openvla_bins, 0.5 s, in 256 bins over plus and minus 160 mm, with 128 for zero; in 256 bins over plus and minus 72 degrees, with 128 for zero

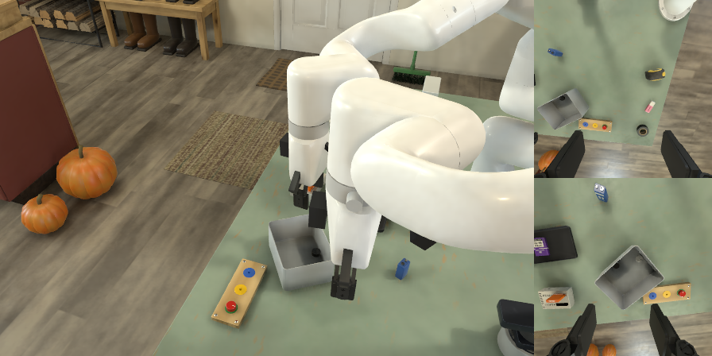R 87 23 926, 6 77 63, -48 58 -66, 66. L 114 124 638, 3 77 64, -23 63 -74, 89. Camera 841, -3 -76 -64

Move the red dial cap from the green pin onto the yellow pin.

69 199 121 124 182 167 103 128 128 128 128 128 128 255
